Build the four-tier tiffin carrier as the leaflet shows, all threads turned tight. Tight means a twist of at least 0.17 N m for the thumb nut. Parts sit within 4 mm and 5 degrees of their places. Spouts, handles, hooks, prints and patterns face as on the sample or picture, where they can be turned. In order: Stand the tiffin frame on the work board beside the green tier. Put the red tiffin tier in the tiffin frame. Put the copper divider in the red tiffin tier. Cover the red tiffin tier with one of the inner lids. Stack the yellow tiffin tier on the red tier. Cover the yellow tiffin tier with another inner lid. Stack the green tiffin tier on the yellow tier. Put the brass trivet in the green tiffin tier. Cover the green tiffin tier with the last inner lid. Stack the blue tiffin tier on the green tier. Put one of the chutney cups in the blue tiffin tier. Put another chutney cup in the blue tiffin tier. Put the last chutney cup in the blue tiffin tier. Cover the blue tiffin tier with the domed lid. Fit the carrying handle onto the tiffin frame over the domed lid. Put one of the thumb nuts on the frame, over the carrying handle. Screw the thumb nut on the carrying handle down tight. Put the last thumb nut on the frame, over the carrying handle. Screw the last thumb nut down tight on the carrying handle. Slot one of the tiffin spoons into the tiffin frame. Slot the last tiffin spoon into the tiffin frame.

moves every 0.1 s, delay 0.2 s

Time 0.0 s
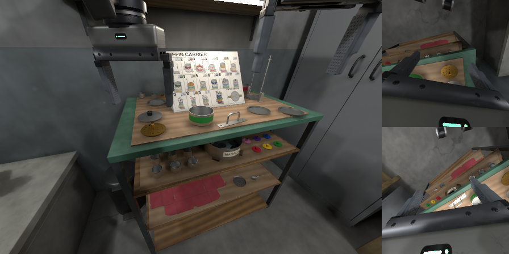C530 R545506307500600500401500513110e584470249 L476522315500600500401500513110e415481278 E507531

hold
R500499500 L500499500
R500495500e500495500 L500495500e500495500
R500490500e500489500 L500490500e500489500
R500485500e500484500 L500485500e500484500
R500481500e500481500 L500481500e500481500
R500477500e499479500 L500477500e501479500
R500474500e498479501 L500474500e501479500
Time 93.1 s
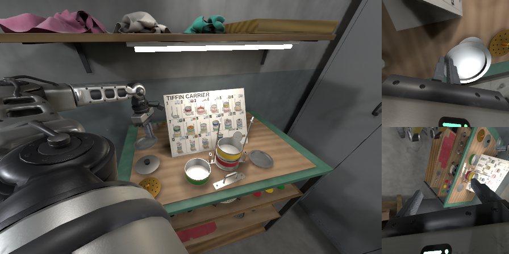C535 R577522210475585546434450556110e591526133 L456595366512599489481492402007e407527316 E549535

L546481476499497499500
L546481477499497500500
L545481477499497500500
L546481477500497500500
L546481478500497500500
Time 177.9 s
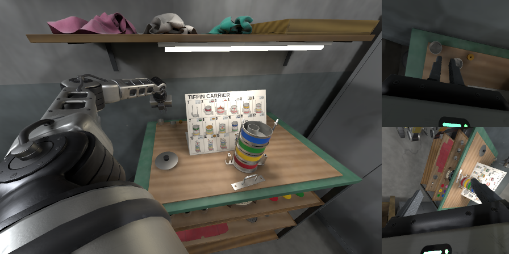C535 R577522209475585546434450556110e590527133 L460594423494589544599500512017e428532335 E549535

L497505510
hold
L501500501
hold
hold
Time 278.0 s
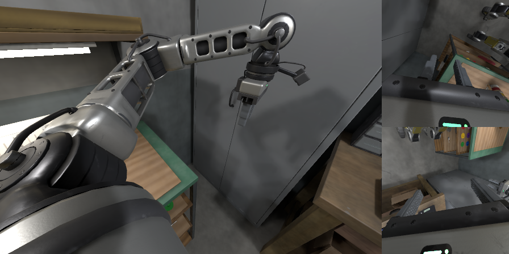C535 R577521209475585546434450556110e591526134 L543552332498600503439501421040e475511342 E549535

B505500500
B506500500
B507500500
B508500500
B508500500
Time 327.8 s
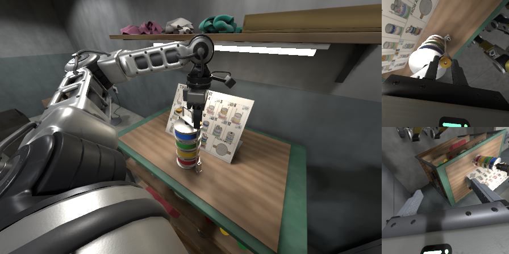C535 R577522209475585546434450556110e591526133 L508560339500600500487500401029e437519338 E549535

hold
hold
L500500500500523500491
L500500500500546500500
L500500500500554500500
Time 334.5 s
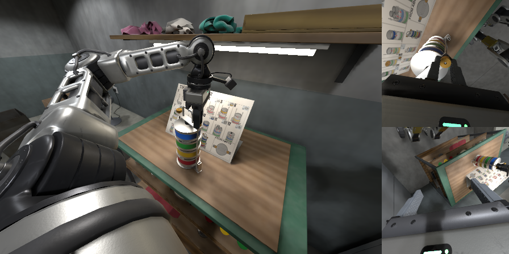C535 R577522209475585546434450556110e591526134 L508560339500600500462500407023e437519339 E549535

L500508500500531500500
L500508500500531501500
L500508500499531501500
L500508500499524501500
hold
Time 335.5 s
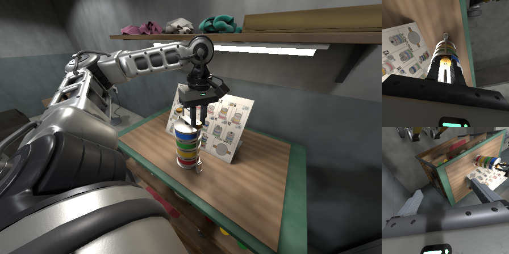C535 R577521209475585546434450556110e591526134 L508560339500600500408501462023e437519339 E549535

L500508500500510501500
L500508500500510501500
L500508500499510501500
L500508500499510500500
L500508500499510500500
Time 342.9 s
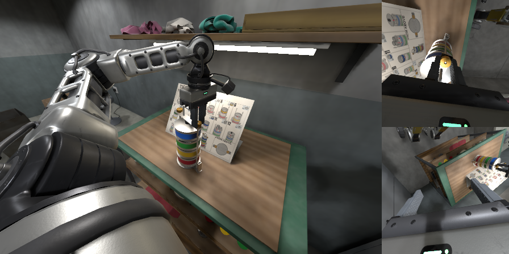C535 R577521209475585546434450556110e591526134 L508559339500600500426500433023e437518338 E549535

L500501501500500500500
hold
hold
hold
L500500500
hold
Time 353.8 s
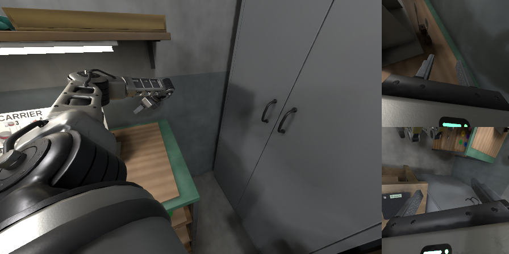C535 R577521209475585546434450556110e591526134 L430579401422561513520505598050e432528337 E549535

L465501489500482504500
L465501488500483505500
L466500488500483505500
L469500489499484504500
L474501491499486504500
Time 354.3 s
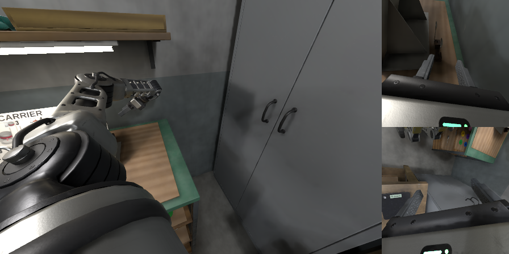C535 R577521209475585546434450556110e591526134 L410579396417554485485505599050e434530338 E549535

L482501493500490503500
L490500496500495502500
L495499499500498501500
L499500500
hold
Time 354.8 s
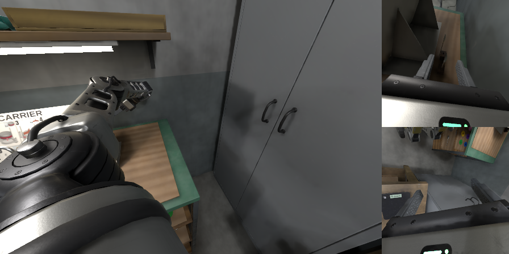C535 R577521209475585546434450556110e591526134 L399579392419549468466504594050e439533340 E549535

hold
L496505499500500499474
L492511499
L487519498500499499500
L483525496
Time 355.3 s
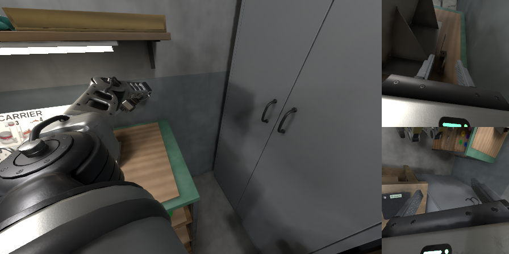C535 R577521209474585546434450556110e591526134 L398581392419549468466505594032e439533340 E549535

L481522494
L482515494501500499500
L486509495
L491506496
L496503499500500500500
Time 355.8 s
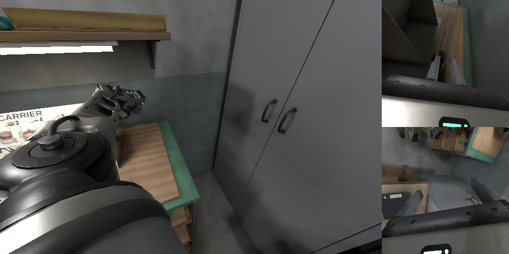C535 R577521209475585546434450556110e591526134 L389591389420550468465504594024e439538340 E549535

L499501500
hold
L501500500500500500476
hold
hold
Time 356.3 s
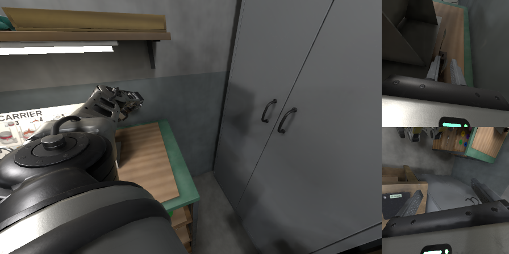C535 R577521209475585546434450556110e591526134 L387592389420551468465504594024e438539340 E549535

hold
hold
hold
L500491500
L500481501
L500475501
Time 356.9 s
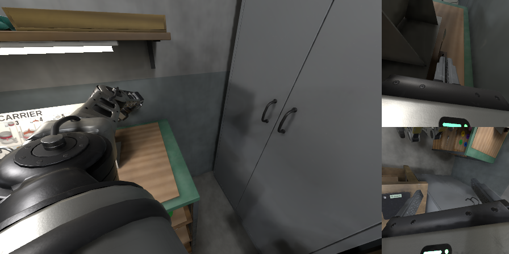C535 R577521209475585546434450556110e591526133 L387592389420550468465504594004e438539340 E549535

L503474502500502500500
L514482506500507500500
L525491511500511501500
L534495515500515501500
L539496516501517501500
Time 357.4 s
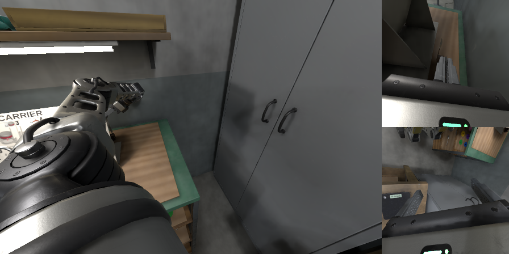C535 R577521209475585546434450556110e591526134 L392581391418551474472504596004e431533337 E549535

L542497515501518500500
L543497513501518500500
L544497511501518500500
L545497509501518500500
L546498506500518500500
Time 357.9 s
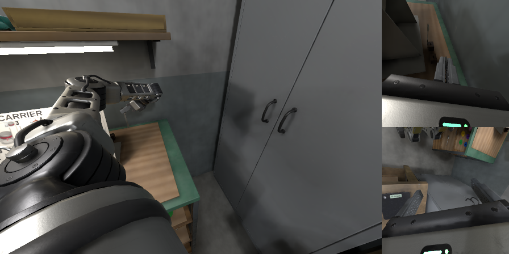C535 R577521209475585546434450556110e591526134 L414578399414550503505502600004e429531336 E549535

L547498503500518500500
L549499501500518500500
L550499499500518499500
L550499497500518499500
L550499496501518500500
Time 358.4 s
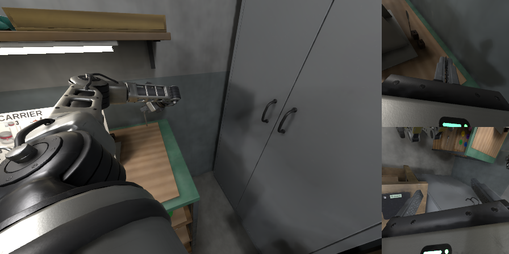C535 R577521209475585546434450556110e591526134 L441577401420550533539502592004e432531337 E549535

L550499495501518500500e514494506
L549499492500518499500
L548498488500518499500
L547499485500518500500
L547499481499518500500
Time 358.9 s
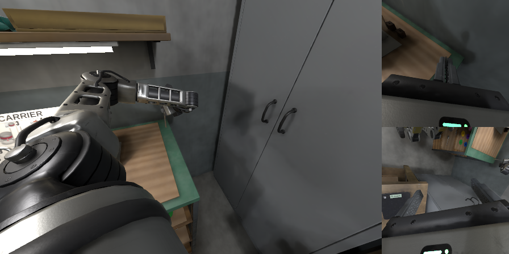C535 R577521209475585546434450556110e591526133 L469577397437550559569500573004e438529340 E549535

L546499477499519500500
L545498474500519500500e514494504
L544498472500518500500
L545498471500518500500
L545499471499518500500
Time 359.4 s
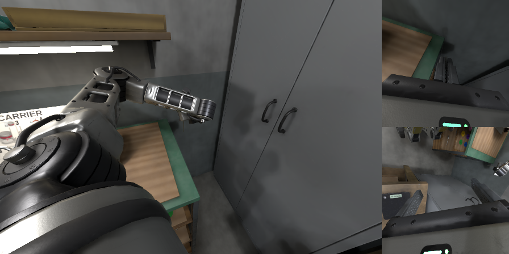C535 R577521209475585546434450556110e591526134 L495575384462550578590500543004e446526342 E549535

L545499471499518499500
L545499470499518499500e526494504
L545499470500518500500e530494503
L546499470500518500500e530495502
L546499469499519500500e529498500
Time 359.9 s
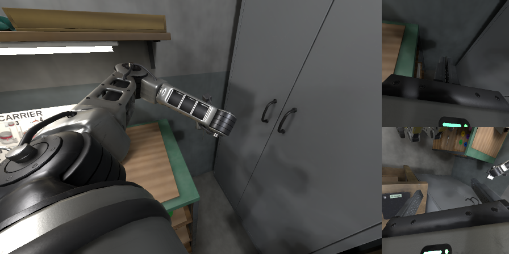C535 R577521209475585546434450556110e591526133 L520575368491551585600500510004e459525345 E549535

L545498469499518500500e529496499
L540499472500517500500e528496497
L535499476500515500500
L525499483500510500500
L515500490500506500500
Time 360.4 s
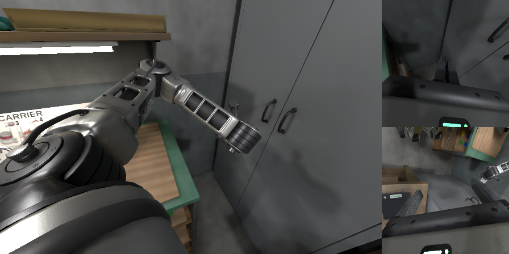C535 R577521209475585546434450556110e591526134 L543574351520552583597501476004e476523345 E549535

L507500495
hold
hold
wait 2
B500500501
B495500506
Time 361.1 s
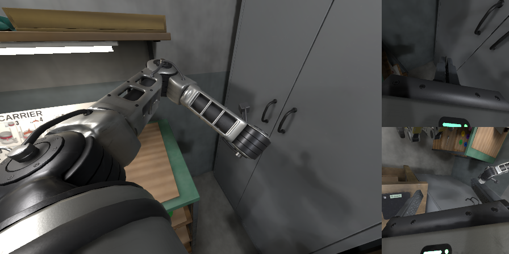C535 R577521209475585546434450556110e591526133 L549574347527552581595500469004e481522344 E549535

B486500515
B476499527
L497499499 B467499538
R499500500 B459499547
B452498555
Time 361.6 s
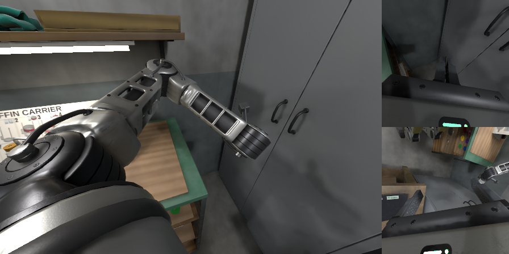C535 R577521209474585546434450556110e591526133 L549574347526552581595501469004e484522345 E549536

L499499500 B446497562
B441496568
B437495573
B434495576
B434495576
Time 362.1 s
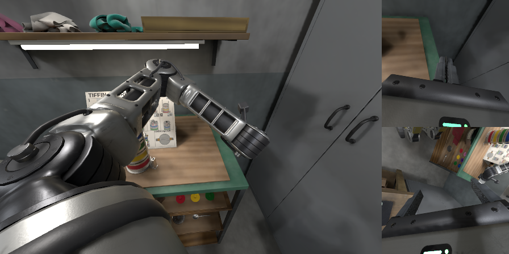C535 R577521210474585546434450556110e591526133 L549574347527552581595500469004e486522346 E549535

R500500500 B434496575
R501500500 L500500500 B436496574
B440496570
B445496564
B450497557
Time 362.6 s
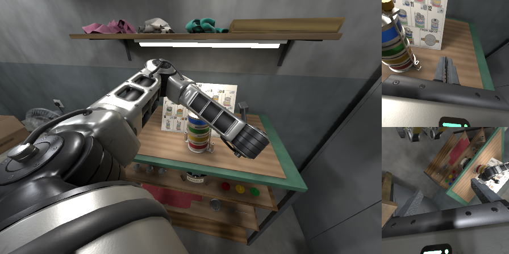C535 R577521210475585546434450556110e591526133 L549574347527552581595500469004e486522346 E549535

B457498550
L501500500 B465499541
L502501500 B474499530
B483499519
L502501500 B493500509
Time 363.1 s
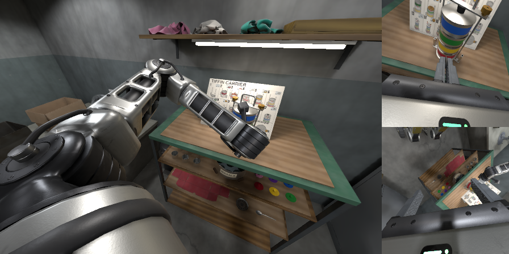C535 R577521210475585546434450556110e591526134 L549574347527551581595500469004e483522345 E549535

R501500499 L502500500
hold
hold
hold
L500500500
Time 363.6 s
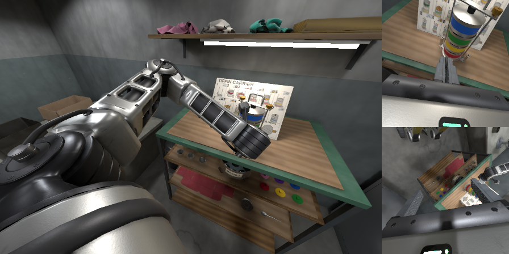C535 R577521209474585546434450556110e591526133 L549574347526552581595501469004e480522343 E549535

hold
hold
L500500508500502500500
L500500519500506500500
L500501533500510500500
L501501544501513499500
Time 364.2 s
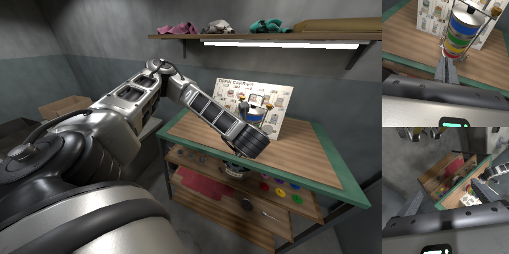C535 R577521209474585546434450556110e591526134 L549574348527552581595501468004e479522344 E549535

L501501549501515499500
L500501550500516500500e458503497
L501501550500516499500e466502496
L503501549501515499500e477501496
L508502544501513500500e494503499
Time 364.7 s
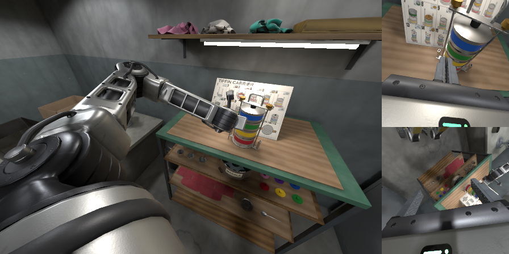C535 R577521209474585546434450556110e591526133 L550575371546551572584501446004e457524345 E549535

L515502539500510500500e507506502
L521502530500507499500e519504504
L523502521500504499500e522500503
L520501513500502500500
L514500507500501500500
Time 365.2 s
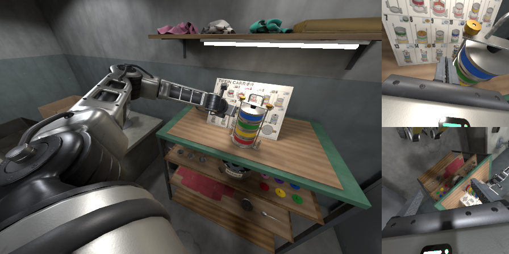C535 R577521209475585546434450556110e591526133 L556576394562550561570500429004e456526345 E549535

L507500503
hold
hold
hold
L500501500
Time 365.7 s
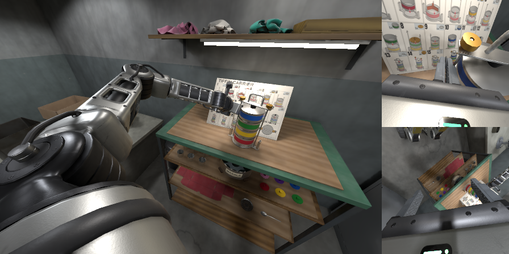C535 R577521209475585546434450556110e591526133 L563576398563550559569500427004e463525345 E549535

L501502499499501500500
L502503499
L501504500
L500505500
L500505500
L500506500
